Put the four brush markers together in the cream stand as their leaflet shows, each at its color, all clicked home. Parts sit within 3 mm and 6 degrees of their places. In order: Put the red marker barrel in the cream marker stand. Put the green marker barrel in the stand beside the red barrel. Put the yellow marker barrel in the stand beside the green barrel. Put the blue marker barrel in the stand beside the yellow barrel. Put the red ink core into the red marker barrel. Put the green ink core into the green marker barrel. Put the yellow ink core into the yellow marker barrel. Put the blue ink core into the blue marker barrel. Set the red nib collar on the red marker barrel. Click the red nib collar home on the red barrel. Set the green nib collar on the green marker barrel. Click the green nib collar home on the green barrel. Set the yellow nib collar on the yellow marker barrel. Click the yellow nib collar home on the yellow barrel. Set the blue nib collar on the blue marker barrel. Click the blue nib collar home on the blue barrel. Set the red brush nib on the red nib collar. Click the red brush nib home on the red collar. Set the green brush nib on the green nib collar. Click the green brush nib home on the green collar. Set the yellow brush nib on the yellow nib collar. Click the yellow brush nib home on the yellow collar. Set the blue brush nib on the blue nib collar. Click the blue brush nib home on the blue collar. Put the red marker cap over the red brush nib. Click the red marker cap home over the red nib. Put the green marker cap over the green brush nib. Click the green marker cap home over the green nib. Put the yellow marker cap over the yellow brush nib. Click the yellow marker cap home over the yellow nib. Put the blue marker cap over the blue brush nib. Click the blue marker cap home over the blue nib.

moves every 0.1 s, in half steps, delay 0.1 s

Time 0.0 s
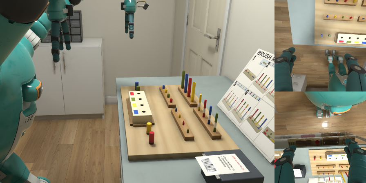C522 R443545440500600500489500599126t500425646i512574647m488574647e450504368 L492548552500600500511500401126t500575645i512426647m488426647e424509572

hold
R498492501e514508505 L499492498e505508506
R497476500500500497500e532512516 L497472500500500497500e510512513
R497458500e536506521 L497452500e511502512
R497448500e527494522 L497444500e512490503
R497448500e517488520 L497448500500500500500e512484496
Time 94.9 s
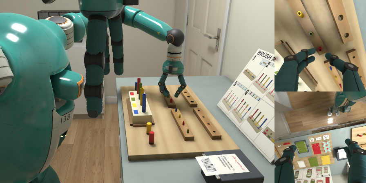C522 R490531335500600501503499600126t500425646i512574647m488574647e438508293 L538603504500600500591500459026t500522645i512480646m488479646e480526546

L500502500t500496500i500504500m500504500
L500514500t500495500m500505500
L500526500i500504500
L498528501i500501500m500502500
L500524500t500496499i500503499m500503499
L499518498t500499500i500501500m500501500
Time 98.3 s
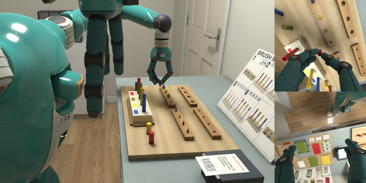C522 R490531335500600501503499600126t500425646i512574647m488574647e438508293 L521587507501600500591499459008t500510645i512488646m488482647e465519555

L424442515
L428452514
L438472511
L453492508
L474512505
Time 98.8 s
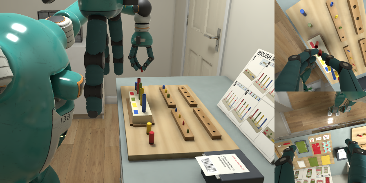C522 R489531335500600501503499600126t500425646i512574647m488574647e438508293 L504577510501600500591500459008t500510645i512488646m488482647e448515560

L491522502
L500520500
L500512500
L500506500
L500504500
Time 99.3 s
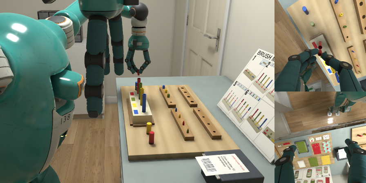C522 R490531335500600501503499600126t500425646i512574647m488574647e438508293 L502580510500600500591500459008t500510645i512488646m488482647e447516560

hold
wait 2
L502502503
L504506505
L504508505
L502506503
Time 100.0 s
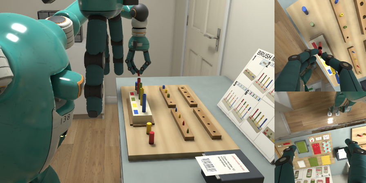C522 R490531335500600501503499600126t500425646i512574647m488574647e438508293 L503582511500600500591500459008t500510645i512488646m488482647e447516560

L501508502
L500512500
L500514500
L500512500
L500508500
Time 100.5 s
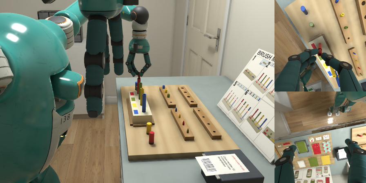C522 R490531335500600501503499600126t500425646i512574647m488574647e438508293 L503584511500600500591500459008t500510645i512488646m488482647e448516560

L500506500
L501506502
L501506502
hold
hold
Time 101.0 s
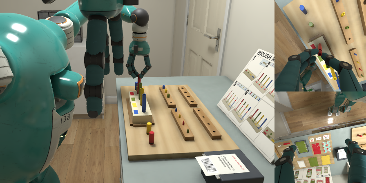C522 R490531335500600501503499600126t500425646i512574647m488574647e438508293 L503586512500600500591500459008t500510645i512488646m488482647e448517560

hold
Lt500499500i500502500
L500498500t500499500i500501500
Lt500502500i500498500m500498500
L500498500t500503500i500497500m500497500
L500496500t500504500i500496500m500495500
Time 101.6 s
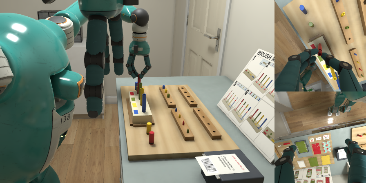C522 R490531335500600501503499600126t500425646i512574647m488574647e438508293 L503586512500600500591500459010t500511645i512487646m488482647e448517560

L500494500t500509500i500493500m500494500
L500488500t500508500m500497500
L500482500t500507500m500501500
L494480505
L487482510
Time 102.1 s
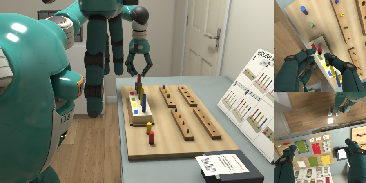C522 R490531335500600501503499600126t500425646i512574647m488574647e438508293 L503583512500600500591500459025t500521645i512480646m488477647e447516560

L479490516
L476498518
L482504513
L494508505
L500512500
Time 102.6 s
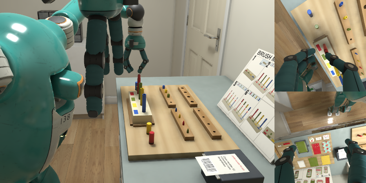C522 R489531335500600501503499600126t500425646i512574647m488574647e438508293 L498581515500600500591500459026t500522645i512479646m488479647e440515561

L500514500
L498516501
L495520504
L495524504t500503502
L495526504
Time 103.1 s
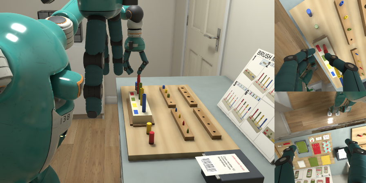C522 R489531335500600501503499600126t500425646i512574647m488574647e438508293 L499583515502600500591498459023t500519644i512479646m488479647e440515561

L495524504t500505503
Lt500506504
L495516504t500507504
L497508502t500508504
L498498501t500508504
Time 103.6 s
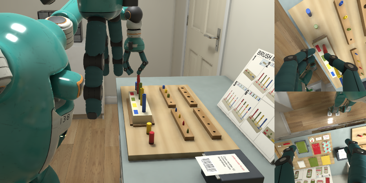C522 R489531335500600501503499600126t500425646i512574647m488574647e438508293 L498583515502600500591498459023t500519644i512479646m488479647e439515561

L502490499t500507503
L510490493t500505502
L515492486t500499500
L518496484t500496498
L519500486
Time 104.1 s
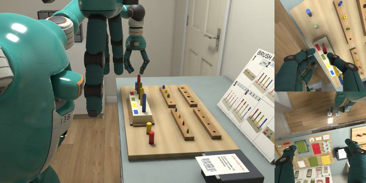C522 R490531335500600501503499600126t500425646i512574647m488574647e438508293 L500581513500600500591500459030t500526647i512479646m488479647e444516561

L513502490
hold
hold
hold
hold
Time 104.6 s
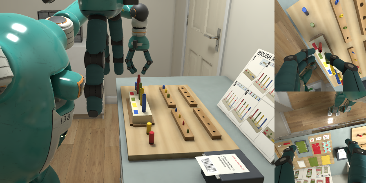C522 R489531335500600501503499600126t500425646i512574647m488574647e438508293 L503581512500600500591500459026t500522646i512479646m488479647e447516560

L500512500t500496500i500504500m500505500
L502522499t500495500m500506500
L502524499t500495500i500505500m500506500
L502520499t500495500i500505500m500506499
L500512500t500495500i500505500m500506499
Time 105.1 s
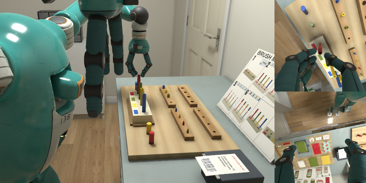C522 R490531335500600501503499600126t500425646i512574647m488574647e438508293 L503585511500600500591500459017t500518645i512483646m488484647e448517560

L500506500t500495500i500505500m500506500
Lt500495500i500505500m500505500
Lt500495500i500505500m500505500
Lt500495500i500505500m500505500
Lt500499500i500501500m500501500
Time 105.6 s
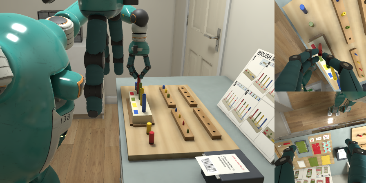C522 R490531335500600501503499600126t500425646i512574647m488574647e438508293 L503586511500600500591500459004t500512646i512489647m488492647e448517560

Lt500496498i500504498m500502499
hold
L500496500t500494498i500506498m500503499
L500492500
L500490500
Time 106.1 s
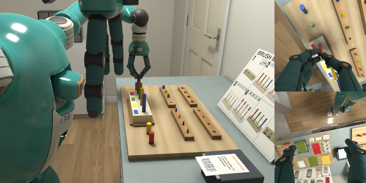C522 R490531335500600501503499600126t500425646i512574647m488574647e438508293 L503586511500600500591500459001t500510646i512488647m488495646e448517560

L500492500i500507498
hold
L500498500
hold
hold
hold
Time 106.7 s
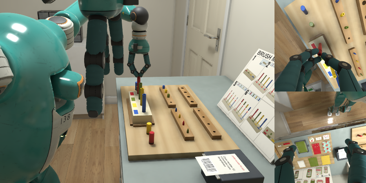C522 R490531335500600501503499600126t500425646i512574647m488574647e438508293 L503584511500600500591500459000t500510646i512488648m488496645e448516560

L500506500t500498499i500503499
L500512500t500499500i500501500
L500512500t500502500i500498500m500498500
L500508500t500503500i500497500m500497500
Lt500504499i500496499m500495500
Lt500508500i500493500m500489501
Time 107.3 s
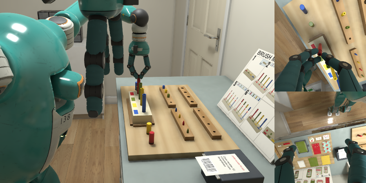C522 R490531335500600501503499600126t500425646i512574647m488574647e438508293 L503586511500600500591500459005t500512646i512486648m488494645e448517560

L500498500t500510500i500492499m500486501
L500494500t500508500i500494500
L500488500i500497499
L502480499
L506468501m500498500
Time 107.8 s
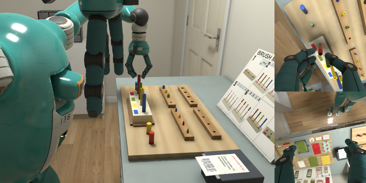C522 R490531335500600501503499600126t500425646i512574647m488574647e438508293 L503585511500600500591500459025t500522646i512479647m488481646e448516560

L512462503
L538474507
L563494510
L574518515
L574534515
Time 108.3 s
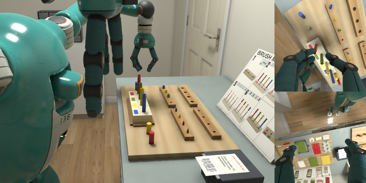C522 R490531335500600501503499600126t500425646i512574647m488574647e438508293 L513579513500600500591500459026t500522646i512479646m488479646e455518558

L570542513
L567546512e551518484
L564552512e547518482
L558554511
L544554509
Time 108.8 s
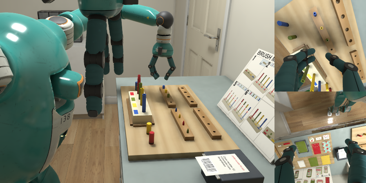C522 R490531335500600500503500600126t500425646i512574647m488574647e438508293 L531592516499600500591501459026t500522646i512479646m488479646e469524553

L531546504
L514540502
L504530502
L500518500
L500512500
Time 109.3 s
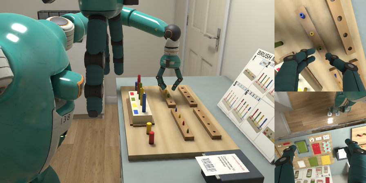C522 R490531335500600501503499600126t500425646i512574647m488574647e438508293 L537602518500600500591500459027t500522646i512479646m488479646e473528552

L500506500
L500504500
hold
hold
hold
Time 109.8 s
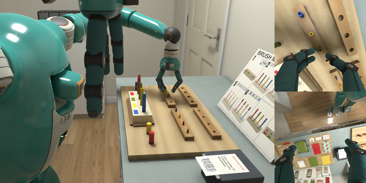C522 R490531335500600501503499600126t500425646i512574647m488574647e438508293 L537604518500600500591500459027t500522646i512479646m488479646e473528552

L500512500t500495500i500505500m500505500
L500526497
L499530498t500495500
L500524500i500501500m500501500
L500516500t500495498i500503499m500503499
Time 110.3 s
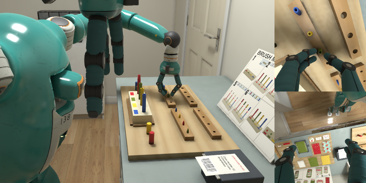C522 R490531335500600501503499600126t500425646i512574647m488574647e438508293 L537609517500600500591500459017t500517646i512483646m488484646e474530552

L500510500t500498500i500501500m500501500
Lt500500501
L500502500t500502501
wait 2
Lt500497499i500502500m500498500
Li500503499
Li500504499
Lt500497500
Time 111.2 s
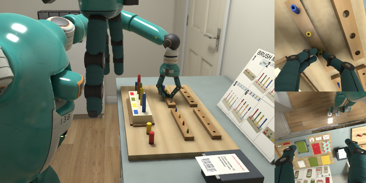C522 R490531335500600501503499600126t500425646i512574647m488574647e438508293 L537610517500600500591500459013t500514645i512486646m488483646e474531552

Lt500497500i500503499
Li500503499
Lt500496499
hold
hold
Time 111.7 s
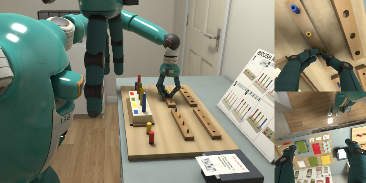C522 R490531335500600501503499600126t500425646i512574647m488574647e438508293 L537610517500600500591500459009t500511645i512488645m488483646e474531552

L500492500i500503499
L500482500
L499470498
L492460496
L479448486
